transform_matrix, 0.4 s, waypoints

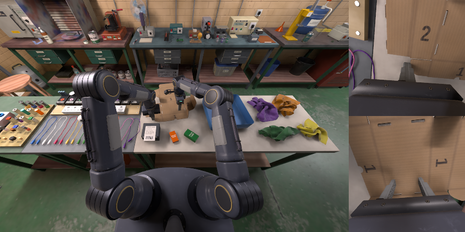R 633 -31 15, 0 0 -100, 98 18 0, 62. L 513 151 15, 0 2 -100, 19 -98 -2, 0. Base. Head 0 54. Camera 44 2 690, 59 0 -81, 0 -100 0
right matrix: -0.183 0.983 0.004 0.633 0.983 0.183 -0.004 -0.031 -0.004 0.004 -1.000 0.015; gripper: 0.062
left matrix: 0.982 0.187 -0.005 0.513 0.188 -0.982 0.015 0.151 -0.002 -0.016 -1.000 0.015; gripper: 0.000
base: 0.000 0.000 0.000
head: 0.001 0.943

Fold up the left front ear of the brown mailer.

right matrix: -0.184 0.983 0.003 0.629 0.983 0.184 -0.005 -0.031 -0.006 0.002 -1.000 -0.004; gripper: 0.063
left matrix: 0.983 0.185 0.000 0.518 0.185 -0.983 0.002 0.130 0.000 -0.002 -1.000 0.049
base: 0.000 0.000 -0.001
head: -0.001 0.943
